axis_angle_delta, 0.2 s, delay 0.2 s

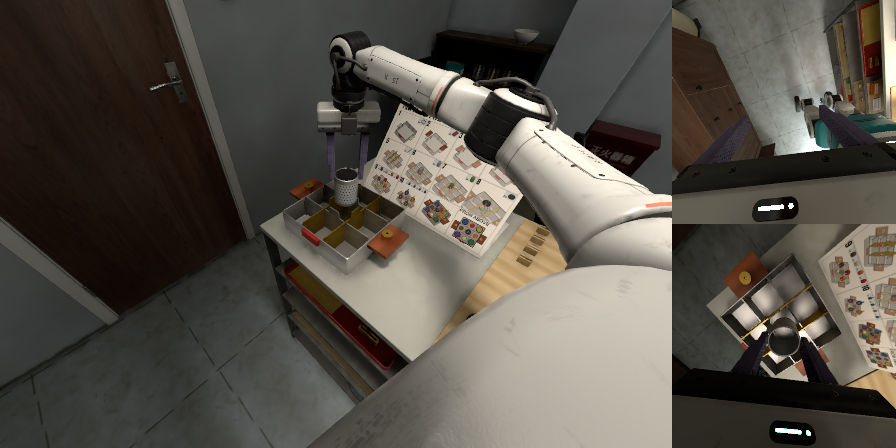R 589 -388 190, 0 0 -100, -55 -83 0, 59. L 301 321 497, 0 0 -100, 0 -100 0, 128. Base. Head -34 45. Camera 137 -46 573, 59 -40 -70, -57 -82 0

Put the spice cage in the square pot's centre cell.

right position: 0.2 0.3 -5.8; rotation: 0.60 -0.31 0.74 0.7; gripper: 4.6
left position: 0.0 0.0 0.0
head: 0.1 0.0
